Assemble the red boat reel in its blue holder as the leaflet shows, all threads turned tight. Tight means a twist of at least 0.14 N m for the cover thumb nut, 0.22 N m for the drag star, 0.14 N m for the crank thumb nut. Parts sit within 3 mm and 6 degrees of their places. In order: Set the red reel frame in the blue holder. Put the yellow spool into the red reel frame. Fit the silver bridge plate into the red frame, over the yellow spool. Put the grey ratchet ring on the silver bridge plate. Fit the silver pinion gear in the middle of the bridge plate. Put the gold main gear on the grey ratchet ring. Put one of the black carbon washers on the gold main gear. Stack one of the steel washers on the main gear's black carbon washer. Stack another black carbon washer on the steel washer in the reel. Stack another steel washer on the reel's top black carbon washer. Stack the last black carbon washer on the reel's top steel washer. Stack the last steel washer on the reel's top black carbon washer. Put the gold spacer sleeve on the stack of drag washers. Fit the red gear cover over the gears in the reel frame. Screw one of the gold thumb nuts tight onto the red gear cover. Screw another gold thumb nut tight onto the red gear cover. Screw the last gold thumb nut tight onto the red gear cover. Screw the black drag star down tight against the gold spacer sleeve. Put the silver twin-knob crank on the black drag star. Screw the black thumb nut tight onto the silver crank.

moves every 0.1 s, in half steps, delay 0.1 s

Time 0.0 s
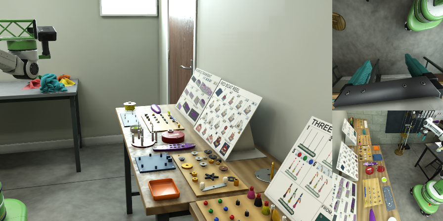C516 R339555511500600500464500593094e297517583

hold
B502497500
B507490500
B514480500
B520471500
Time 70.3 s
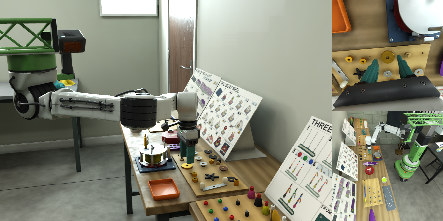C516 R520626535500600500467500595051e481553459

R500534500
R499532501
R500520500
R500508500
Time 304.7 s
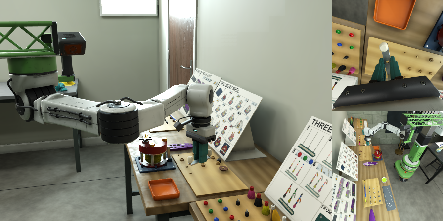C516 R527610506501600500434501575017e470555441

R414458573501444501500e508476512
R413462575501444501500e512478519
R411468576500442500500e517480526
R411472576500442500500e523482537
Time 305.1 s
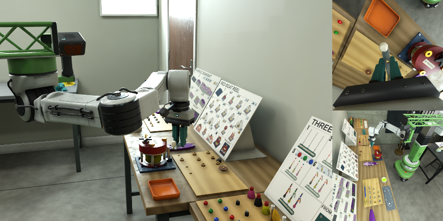C516 R507601522500600500408500539017e473549445

R409478576500442503500e526488543
R413484575500442503500e529492551
R415492572501444501500e529496557
R428502561501452501500e526504551
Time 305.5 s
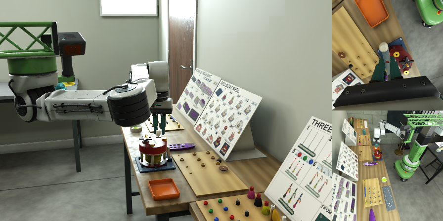C516 R491597536500600500400500503017e477547452

R447512543500466500500e520508540
R469518525500480500500e512510525
R486516512
R496510504501498501500
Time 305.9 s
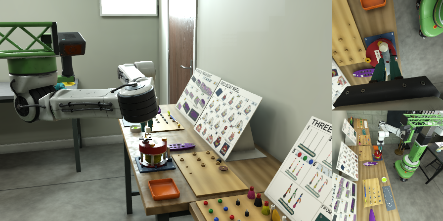C516 R479599546500600500403500476017e482548460

hold
R500502500
hold
hold
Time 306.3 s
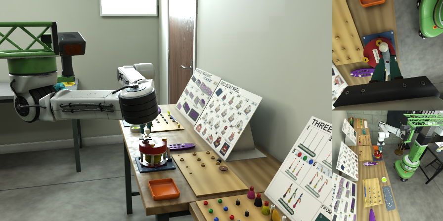C516 R479600546500600500403500476017e482549460

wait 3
R499500499500498500500
R500500497500494500500
R500504497500492500500
R500506500
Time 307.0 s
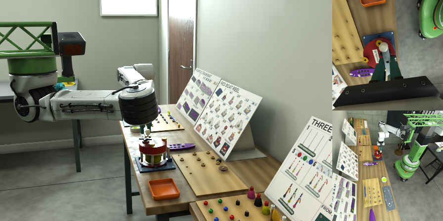C516 R479601546500600500404500473017e481550460

R500508500
R500508500
R500510500
R500510500
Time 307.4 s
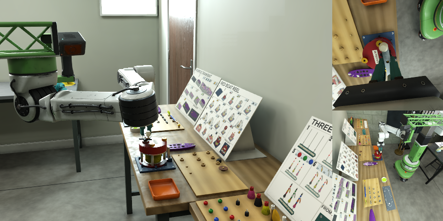C516 R479602546500600500404500472017e481551460

R500510500
R499510499
hold
R500504500
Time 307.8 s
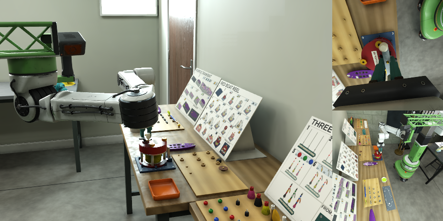C516 R479605546500600500404500472017e482552460

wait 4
R500500500500500500513
hold
R500498500
hold
hold
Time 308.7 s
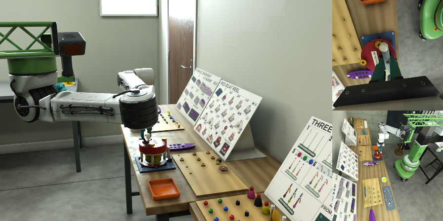C516 R479605546500600500404500472024e482552460

hold
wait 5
R500498500
R500486500
R500468500
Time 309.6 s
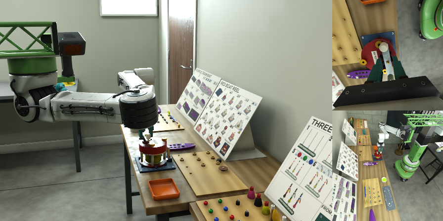C516 R479604546500600500404500472030e482552460

R516460501500506500500
R544470499500518500500
R576490499500530500500e500488503
R602510501500540500500
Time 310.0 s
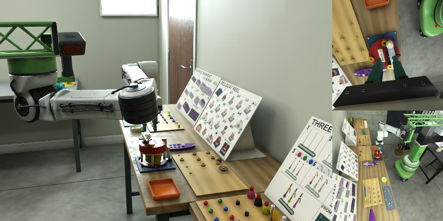C516 R488598546499600500401499484030e481548460

R616524500499546499500
R620532502499548499500
R620538502499548499500e513518531
R620542502501546499500e514516538
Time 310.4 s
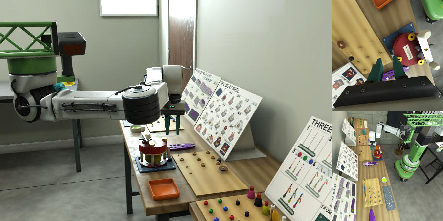C516 R512604546499600500402499517030e484552466

R619544500500546497500
R618548502500546497500
R615554502500546497500
R612556502500544497500e514526567
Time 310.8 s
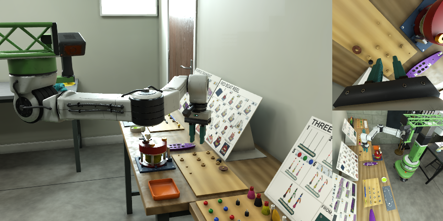C516 R536614546499600500412499548030e487557476

R596552501500538497500
R572544501500528497500
R545536501500518497500
R523524502
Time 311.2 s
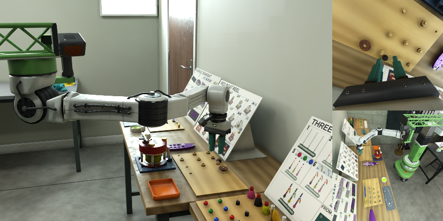C516 R552624546499600500425500566030e489562488

R509512502501504499500
R503504500
R500502500500500500500
R500500500
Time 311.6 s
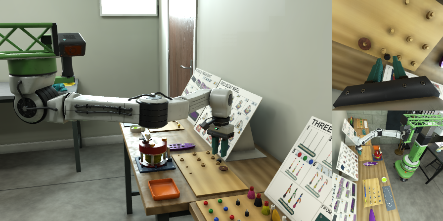C516 R553625547500600500426500567030e489563489

hold
hold
hold
R499516499
R497534497
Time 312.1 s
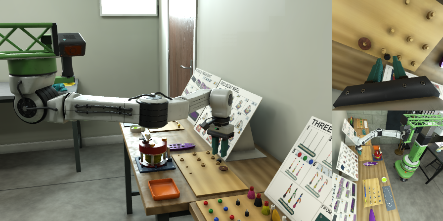C516 R553626547500600500426500567030e489563490

R497538497
R500524500
R500512500
hold
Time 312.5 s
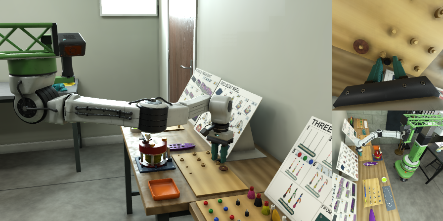C516 R553632546500600500426500567030e489567490

hold
hold
R500500500500500500470
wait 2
R500498500
hold
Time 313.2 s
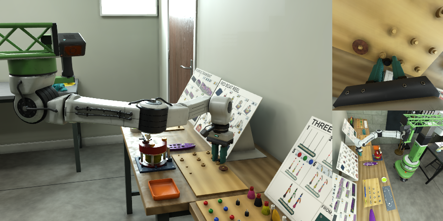C516 R553632546500600500426500567019e489567490

hold
hold
hold
R499486499
R499460499e503474497
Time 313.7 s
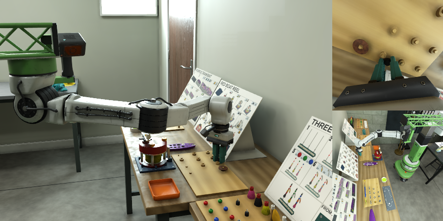C516 R553632546500600500426500567019e489567490

R487436499500482500500e501456482
R467422500500452500500
R446424500500422500500
R432430500500400500500
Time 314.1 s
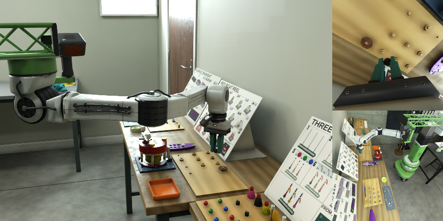C516 R549619546500600500413500549019e489560486

R425446499499390501500
R422456499499386501500
R421462501500386503500e488476457
R422466499500386503500e487472458
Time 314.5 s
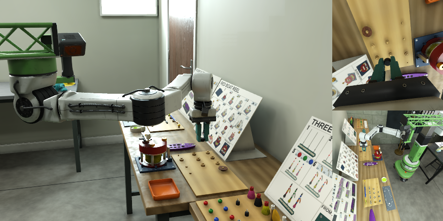C516 R531608546501600500407500464019e486554473

R422470499499386501500e489480465
R422476499499386501500e489490468
R421476501501386501500e490494472
R422480499501388501500e490496475
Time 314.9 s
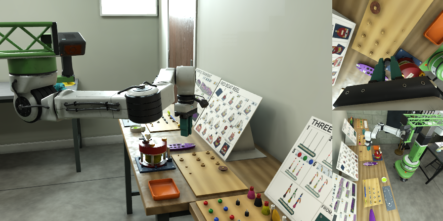C516 R515602546500600500463500407019e484551466

R424482501500388500500e492498479
R422484499499388501500
R422484499499388501500
R422488499499388501500e497508492
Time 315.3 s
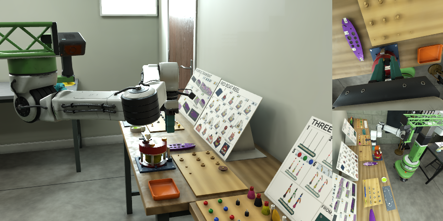C516 R499599546501600500541499409019e482551462

R424492501501388501500e497506494
R424496501500388503500e498512493
R433500499499400501500e500512497
R446506500500422500500
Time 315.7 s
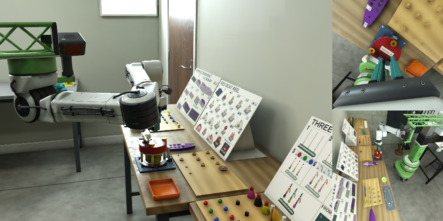C516 R484598546500600500593500464019e482553461

R465510500500450500500
R483512501501474501500
R494510500499490501500
hold
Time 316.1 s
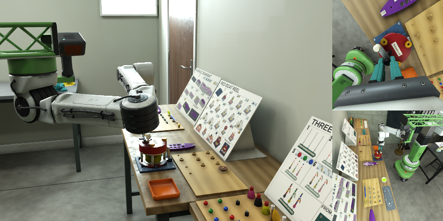C516 R479600546500600500599500488019e482556461

R500500500500500500500
hold
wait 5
R499502499
R499504499
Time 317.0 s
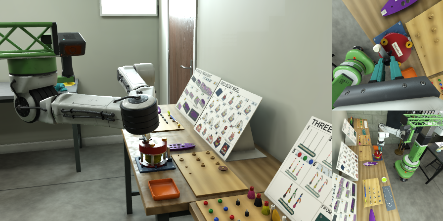C516 R479600546500600500599500488019e482556461

R500506500
R500506500
R500508500
R500508500
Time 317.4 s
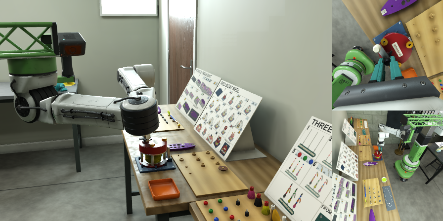C516 R479602546500600500599500488019e482557461

R500508500
R499506501
hold
R500500500
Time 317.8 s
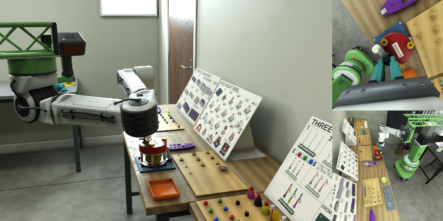C516 R479603545500600500599500488019e482558461

hold
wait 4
R499500501500548500500
R499500501500594500500
R499500501500616500500e500482500
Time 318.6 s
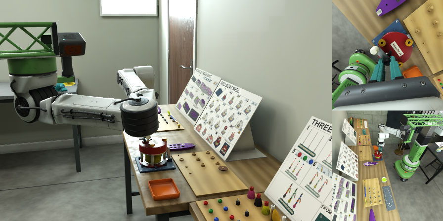C516 R479603545500600500590500457019e482558461

R500500500500620500500
R500500500500620500500
R500500500500620500500e499482499
R500500500500620500500
